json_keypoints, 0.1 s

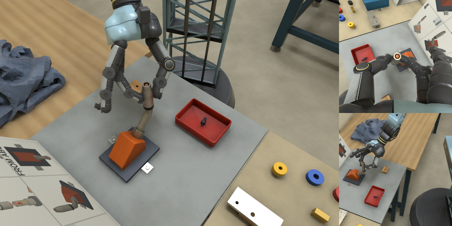R 682 51 166, 57 41 -71, 64 -76 7, 16, tips 0 -21 174, 30 94 176, 0 19 177, -30 102 174. Camera 1002 202 564, -57 -18 -80, -31 95 1
{"arm": {"points": [614.1, 2.1, 252.2, 670.6, 64.9, 165.1, 693.8, 37.5, 167.7], "thumb": [0.0, -20.5, 174.2], "index": [30.3, 94.1, 176.5], "middle": [0.0, 18.8, 177.2], "ring": [-30.3, 102.1, 173.9]}}

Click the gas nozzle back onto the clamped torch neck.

{"arm": {"points": [614.5, 1.4, 251.7, 675.2, 58.3, 164.5, 688.9, 41.9, 166.1], "thumb": [0.0, 12.3, 157.3], "index": [30.3, 94.2, 176.4], "middle": [0.0, -33.3, 142.3], "ring": [-30.3, 107.2, 170.7]}}
